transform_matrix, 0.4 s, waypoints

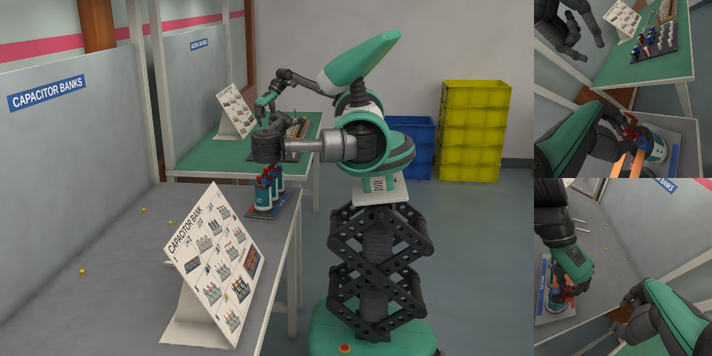R 449 -278 281, 1 1 -100, 76 64 2, 17, tips 15 25 124, 15 69 126, 6 44 74, -10 40 66, -21 39 59. L 399 -153 154, -1 -1 -100, -67 74 0, 12, tips 18 -35 124, 24 -64 125, 6 -61 125, -10 -43 56, -22 -42 51. Base. Camera 84 1673 784, 17 -92 -36, -98 -17 -3
right matrix: -0.645 0.764 0.014 0.449 0.764 0.645 0.013 -0.278 0.001 0.019 -1.000 0.281; gripper: 0.017; thumb: 0.015 0.025 0.124; index: 0.015 0.069 0.126; middle: 0.006 0.044 0.074; ring: -0.010 0.040 0.066; little: -0.021 0.039 0.059
left matrix: -0.742 -0.670 -0.010 0.399 -0.670 0.742 -0.008 -0.153 0.012 0.001 -1.000 0.154; gripper: 0.012; thumb: 0.018 -0.035 0.124; index: 0.024 -0.064 0.125; middle: 0.006 -0.061 0.125; ring: -0.010 -0.043 0.056; little: -0.022 -0.042 0.051
base: 0.000 0.000 0.000

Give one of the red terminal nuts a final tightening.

right matrix: -0.638 0.770 0.015 0.448 0.770 0.638 0.012 -0.277 0.000 0.019 -1.000 0.282; thumb: 0.015 0.024 0.124; index: 0.015 0.068 0.126; little: -0.022 0.040 0.059
left matrix: -0.745 -0.667 -0.012 0.397 -0.667 0.745 -0.010 -0.155 0.016 0.001 -1.000 0.155; gripper: 0.015; thumb: 0.018 -0.033 0.124; index: 0.024 -0.066 0.126; middle: 0.006 -0.063 0.125; ring: -0.011 -0.043 0.055
